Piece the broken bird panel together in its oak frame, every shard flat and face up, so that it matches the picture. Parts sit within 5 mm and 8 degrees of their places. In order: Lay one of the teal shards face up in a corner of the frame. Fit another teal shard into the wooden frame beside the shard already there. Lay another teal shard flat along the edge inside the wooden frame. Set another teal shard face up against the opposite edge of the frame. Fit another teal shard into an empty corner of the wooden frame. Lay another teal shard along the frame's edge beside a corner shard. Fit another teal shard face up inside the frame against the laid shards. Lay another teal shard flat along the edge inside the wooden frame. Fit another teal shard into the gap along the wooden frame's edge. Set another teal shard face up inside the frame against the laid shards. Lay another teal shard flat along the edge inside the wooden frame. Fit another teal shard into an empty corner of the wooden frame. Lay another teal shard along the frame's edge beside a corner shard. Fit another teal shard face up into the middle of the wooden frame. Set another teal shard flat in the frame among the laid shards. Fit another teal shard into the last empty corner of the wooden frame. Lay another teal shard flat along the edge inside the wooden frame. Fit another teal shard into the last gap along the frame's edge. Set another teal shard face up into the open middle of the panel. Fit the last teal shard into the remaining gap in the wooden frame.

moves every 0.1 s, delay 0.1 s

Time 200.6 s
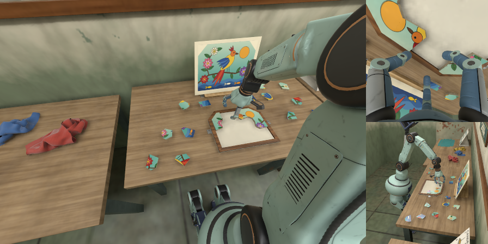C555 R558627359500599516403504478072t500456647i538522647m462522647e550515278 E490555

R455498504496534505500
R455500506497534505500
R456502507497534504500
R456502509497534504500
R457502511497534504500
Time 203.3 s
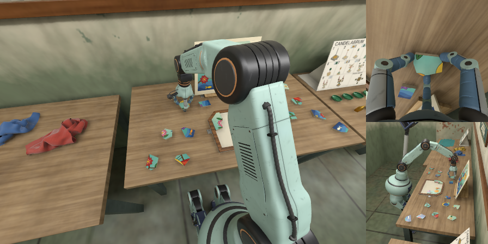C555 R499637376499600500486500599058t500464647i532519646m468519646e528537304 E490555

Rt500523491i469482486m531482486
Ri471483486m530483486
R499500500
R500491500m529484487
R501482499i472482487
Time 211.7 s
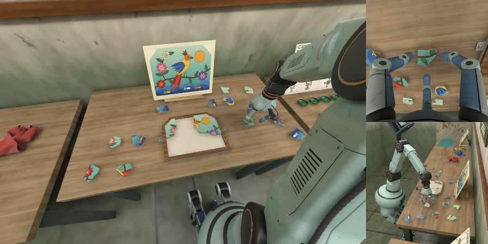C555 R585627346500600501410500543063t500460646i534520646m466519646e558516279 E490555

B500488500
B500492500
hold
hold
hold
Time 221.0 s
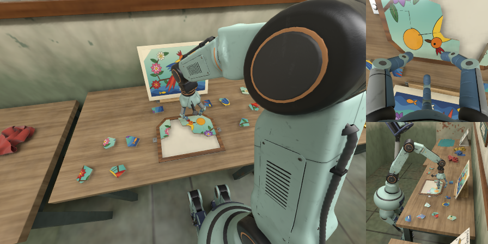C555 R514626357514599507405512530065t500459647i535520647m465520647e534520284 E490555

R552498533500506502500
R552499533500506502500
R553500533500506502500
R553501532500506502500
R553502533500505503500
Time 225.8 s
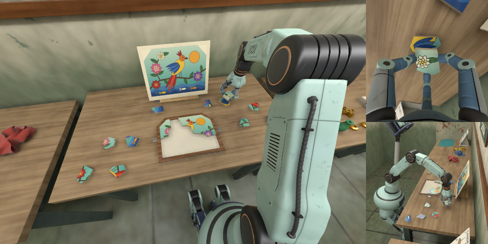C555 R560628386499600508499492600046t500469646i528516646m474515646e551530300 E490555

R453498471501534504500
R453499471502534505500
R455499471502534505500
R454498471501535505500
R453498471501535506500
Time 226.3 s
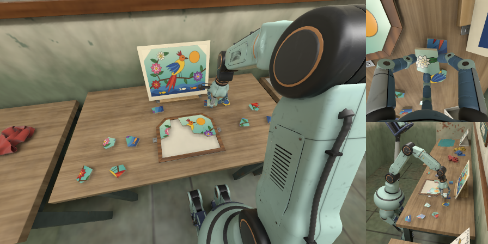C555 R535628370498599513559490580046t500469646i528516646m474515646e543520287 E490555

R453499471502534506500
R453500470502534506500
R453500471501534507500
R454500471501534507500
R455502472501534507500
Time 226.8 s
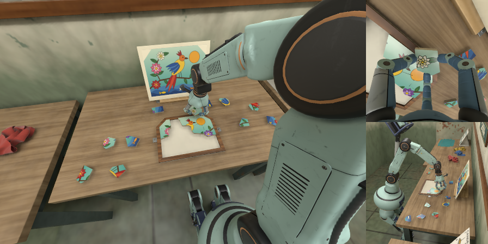C555 R509627354497598518596497528046t500469646i528516646m474515646e537515277 E490555

R456503473502532507500
R464503477501527507500
R472503483501521506500
R482503489500514504500
R490502494500508502500
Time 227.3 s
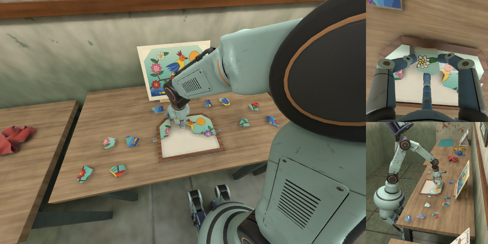C555 R489629342496597522597508479046t500469646i528516646m474515646e533515274 E490555

R496501497
hold
R500500500t501521492i472482485m526488487
hold
hold
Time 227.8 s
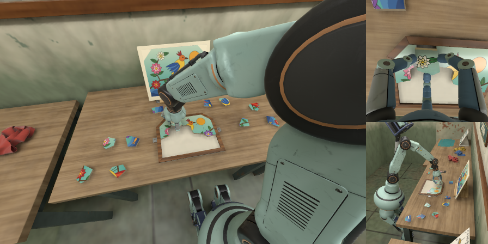C555 R488629341496597522596509475046t500468646i528516645m475515645e533515273 E490555

R500501500500501501500
R501504500
R501507500
R500509500
R500507500
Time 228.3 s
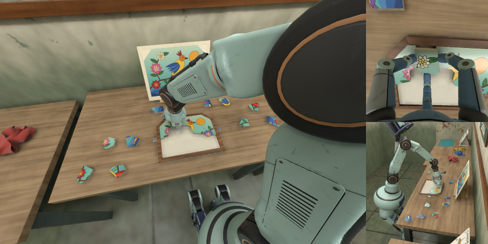C555 R488632341496597522596510474046t500468646i528516645m475515645e532516275 E490555

R500504500t501516495i477486490m520490492
Rt500505499i492495498m507496498
Rt500499500i501500500m499500500
Rt500497500i502501500m498501500
hold
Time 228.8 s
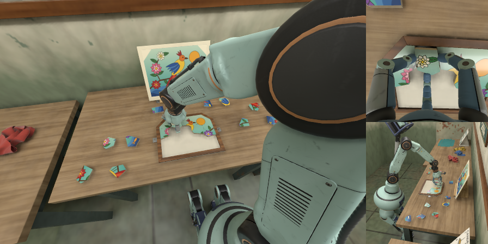C555 R488633341496597522596510474050t500466646i530517646m473516646e532516275 E490555

hold
Rm498501500
Ri501501500m497502500
Rt500499500m497502500
Rm497501500
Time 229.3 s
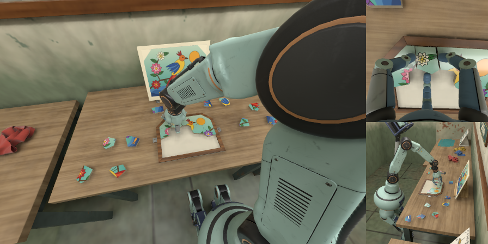C555 R488633341496597522596510474054t500465646i531517646m471517646e532516275 E490555

Rm498501501
R500499500
R500492500t500499501
R499485500t500495501i505503501m496502500
R494486498500497499500m496502500
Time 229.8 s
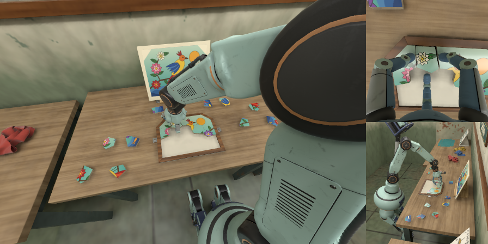C555 R488630341496597523596510474059t500462647i532518646m467519647e533515274 E490555

R486492496499493498500t500496500
R475494493498487497500
R464494489497482496500
R455495486497478495500
R448497485497475495500
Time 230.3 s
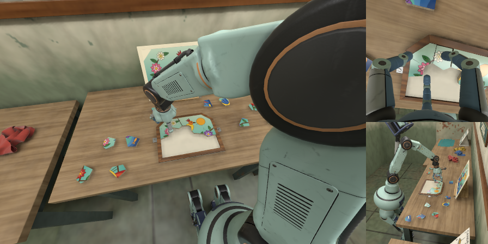C555 R472626336497598518600503501067t500458647i536521647m464521647e527517275 E490555

R446500484496473495500
R446501484496473496500
R447502484496473497500
R447502484496473497500
R446503484496473497500
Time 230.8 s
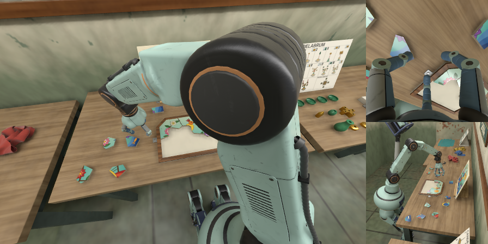C555 R442626326499600510586496550067t500458647i536521647m464521647e509526279 E490555

R447504484496473498500
R448506484496473499500
R450507485496475499500
R458509488496479499500
R467510490497483500500
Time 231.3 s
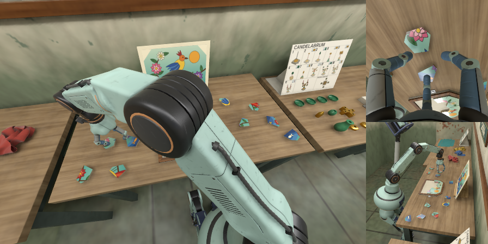C555 R415629318500600502553498585067t500458647i536521647m464521647e490542280 E490555

R479507494498489500500
R488505496499494500500
R495503498
hold
hold
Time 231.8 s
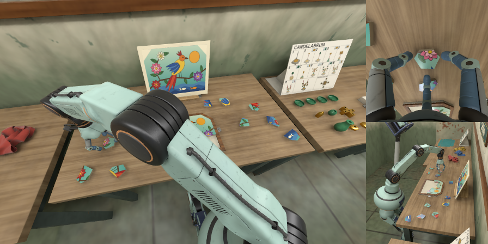C555 R409632315500600500544500590067t500458647i536521647m464521647e485548280 E490555

R500500501
hold
R500504500
R499511500500499501500
R499514500t500511500i490495500m509495500
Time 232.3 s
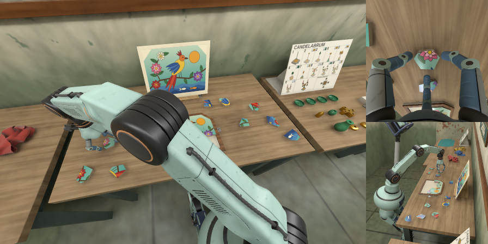C555 R409634316500600500543500590067t500458647i536521647m464521647e485548280 E490555

R500512500t500506499i492496498m508496498
R500507500t500504500i496498500m503498500
Rt500502499i498498499m502499499
Rt500513497i486492496m513492496
Rt500521493i475486490m524486490
Rt500525490i470483485m530483485
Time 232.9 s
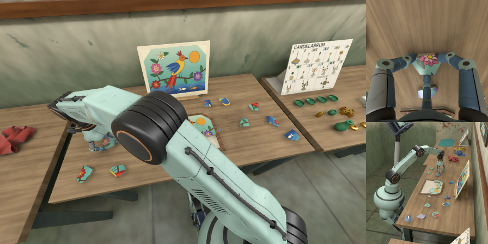C555 R409637316499600500543500590050t500467646i528516646m471517646e484549280 E490555

Rm529483486
hold
R500496500t500523491
R500486500
R504481501
R511487501
R522491503501500501500
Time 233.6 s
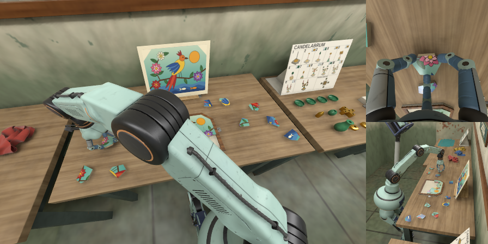C555 R410632316499600500543500590050t500468646i528516646m471517646e487545280 E490555

R535492506503500501500
R547492508503499501500
R556493509503499501500
R561495509504499501500
R563497509504499501500
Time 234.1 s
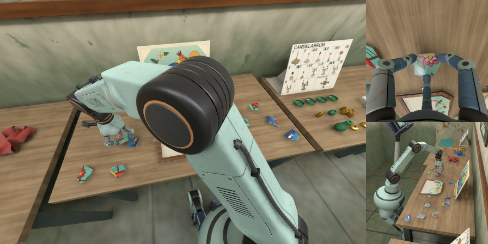C555 R434628320497600505542497591050t500468646i528516646m471517646e507527278 E490555

R563498509504499501500
R561498509504499501500
R560499509504498501500
R560501509504498501500
R554503508503499501500
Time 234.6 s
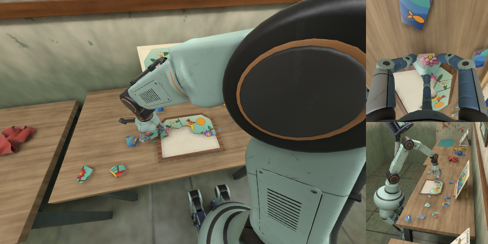C555 R467628325492599513540491591050t500468646i528516646m471517646e529515271 E490555

R544505507502500500500
R530505505502500500500
R519504503
R510502501
hold
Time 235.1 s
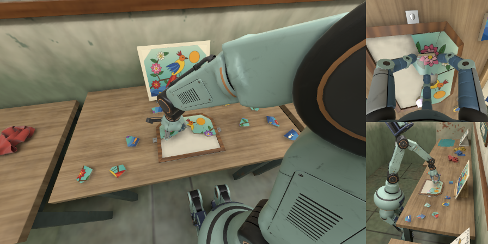C555 R486630328491598517539488591050t500468646i528516646m471517646e536512268 E490555

R500500500501500499500
hold
hold
hold
R500501500
R500503500500500501500i471485486
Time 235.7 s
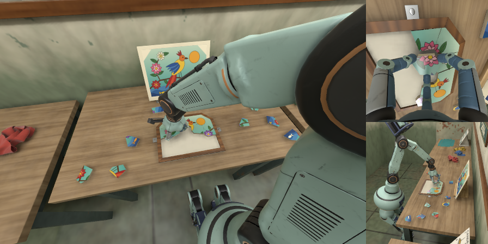C555 R486630328492598518539487591050t500468646i528516646m471517646e536512268 E490555

R500507500
R500510500
R500508500
R500504500t500518494i478488491m523487491
Rt500506498i492496498m508495498
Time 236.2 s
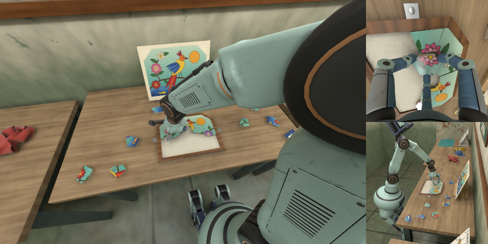C555 R486634328491598518539487591050t500468646i528517646m471517646e534513270 E490555

Rt500499500i501500500m499500500
Rt500497500i503501500m498501500
Ri502501500
hold
Rt500499500
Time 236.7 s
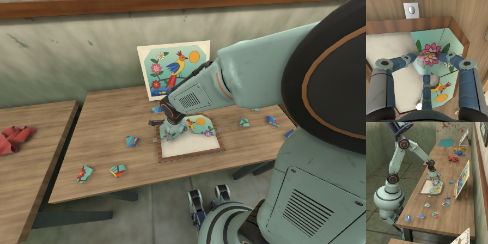C555 R486634328491598518539487591056t500464646i531518646m468518646e534513270 E490555

Ri501501500
Rt500499500m499501500
Ri502500500
Rt500499500
R500499500
R500494500
R502490500500500499500
R513491503500500495500
R523496507500501490500
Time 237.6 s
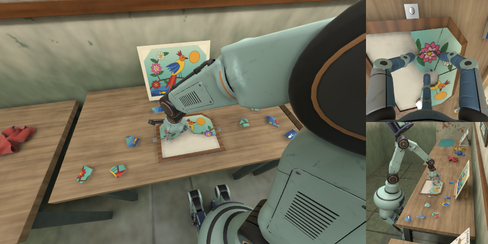C555 R487631328492598518539487591059t500463646i533518646m467519646e536512269 E490555

R524499507500501489500
R519500505500500491500
R511504503500500495500
R504508501
R500507500
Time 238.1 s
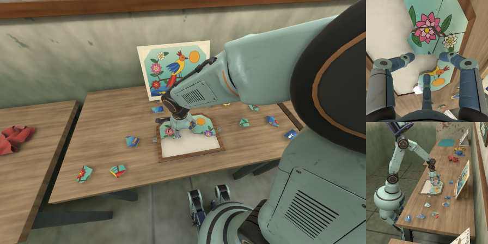C555 R497632331506598518537481591059t500463646i533518646m467519646e535513270 E490555

R499504500
R498502501
R497500502
R496500503
R496500502
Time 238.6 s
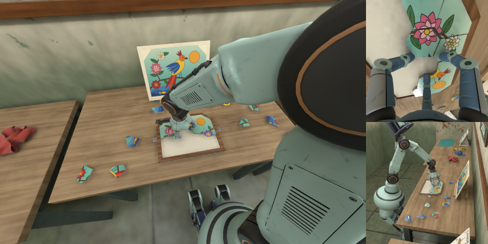C555 R496633332507598518538481591059t500463646i533518646m467519646e534514272 E490555

hold
hold
hold
R501493500t500499500
R501486499t500496501i502502500m497502500
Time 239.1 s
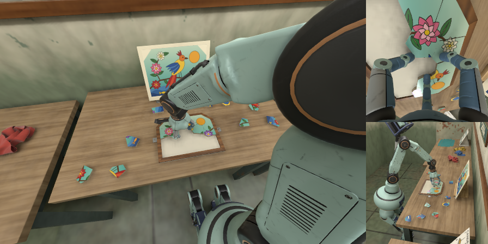C555 R495633332507598518537481591059t500463646i533518646m467519646e534514271 E490555

R495487496500499499500
R487493493499497499500t500498500
R476495488498494499500
R466494482498491500500
R456494477497489500500
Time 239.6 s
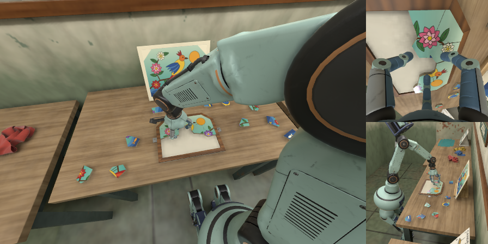C555 R488627328507598517531482593065t500459646i534520646m465520646e533513269 E490555

R450496474496488499500
R449498474496487499500
R449500474496487500500
R448501473496487500500
R448501473496487500500
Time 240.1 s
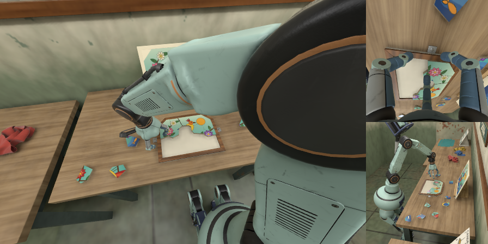C555 R461626314505599512508488599065t500459646i534520646m465520646e520517271 E490555

R448502473497486501500
R449502474497487501500
R448502473496487501500
R448502473496487501500
R448503473497487501500
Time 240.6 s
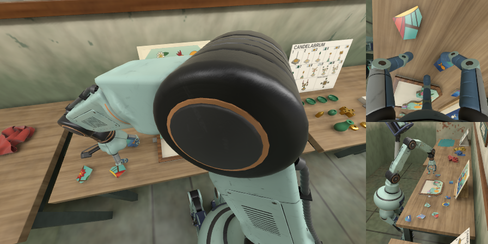C555 R432627298503600506483494598065t500459646i534520646m465520646e502526270 E490555

R449504474497487501500
R449507474497487501500
R453508476497488501500
R461508480498490502500
R470508484498492502500
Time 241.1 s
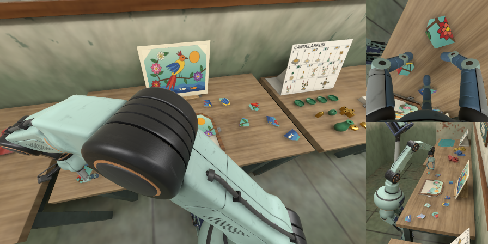C555 R405630284502600501460499592065t500459646i535520646m465520646e484540266 E490555

R480507489499494501500
R489505495499497501500
R495502497
R498500499
hold
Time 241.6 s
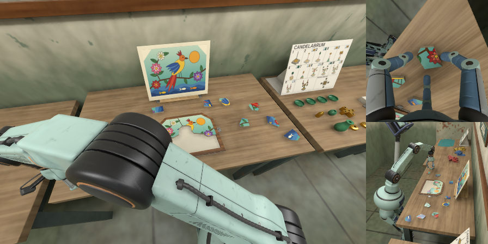C555 R397632280500600500454500589065t500459646i535520646m465520646e479545264 E490555

hold
R500507501
R500513501t500505500i495497500m505497500
R500513500t500503500i499499500m501499500
R500509500t500507499i491495498m509495498
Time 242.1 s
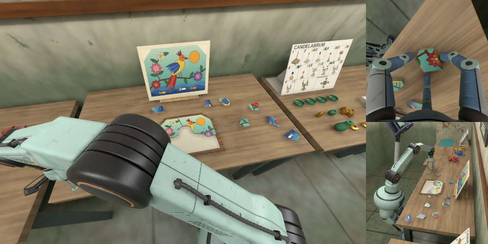C555 R397636280500600500454500589059t500462646i532519646m467519646e478546265 E490555

R500505500t500504500i497498500m504498500
Rt500504501i497498501
Rt500502500i497498500m503499500
Rt500512496i485491495m514492495
Rt500520492i475485488m525485489
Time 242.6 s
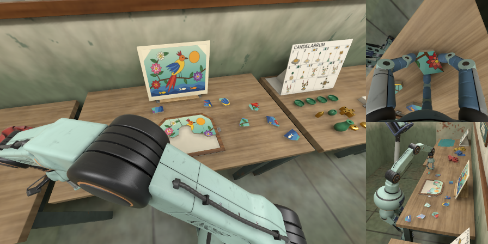C555 R397637280500600500454500589050t500467646i528517646m472517646e478547265 E490555

Rt500522491i472484486m527484487
R501499500i473484486
R501491500
R501482501
R505484503500496500500
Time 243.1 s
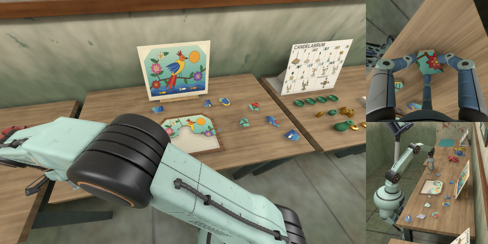C555 R397633280500600500454500589048t500468646i527516645m473516645e479545265 E490555

R512491505500491500500
R522494510501484500500
R532493514502476499500
R540493518502470499500
R546494520502466499500
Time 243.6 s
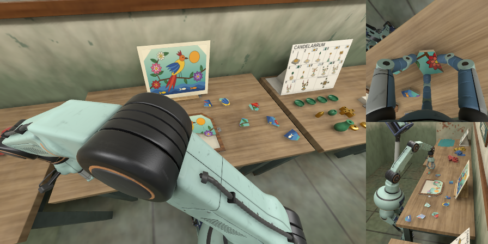C555 R411629286500600502425498566048t500468646i527516645m473516645e490534267 E490555

R548496521502465498500
R548497521502463498500
R548497521503463497500
R548498521503464497500
R547498521502464496500
